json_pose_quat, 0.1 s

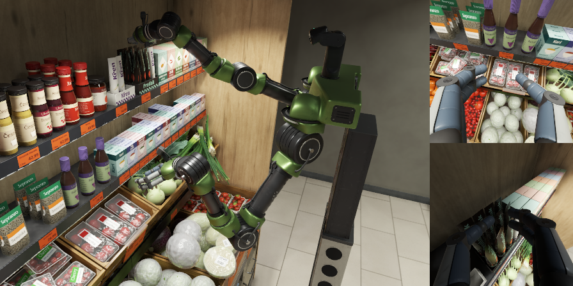R 788 56 1229, 61 -70 -36, -73 -68 9, 22, tips 0 -20 145, 12 19 147, -12 19 147. L 549 440 851, 86 12 -50, 13 -99 0, 49, tips 0 34 146, 12 -33 147, -12 -33 147. Camera -5 1294 1468, 31 -85 -43, -93 -36 5
{"right": {"position": [0.788, 0.056, 1.229], "rotation": [0.259, 0.767, -0.305, 0.502], "gripper": 0.022, "thumb": [0.000, -0.020, 0.145], "index": [0.012, 0.019, 0.147], "middle": [-0.012, 0.019, 0.147]}, "left": {"position": [0.549, 0.440, 0.851], "rotation": [0.035, -0.865, -0.057, -0.497], "gripper": 0.049, "thumb": [0.000, 0.034, 0.146], "index": [0.012, -0.033, 0.147], "middle": [-0.012, -0.033, 0.147]}}

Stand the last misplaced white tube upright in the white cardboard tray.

{"right": {"position": [0.790, 0.007, 1.230], "rotation": [0.268, 0.771, -0.345, 0.464], "gripper": 0.023, "thumb": [0.000, -0.021, 0.145], "index": [0.012, 0.020, 0.147]}, "left": {"position": [0.550, 0.440, 0.851], "gripper": 0.050}}
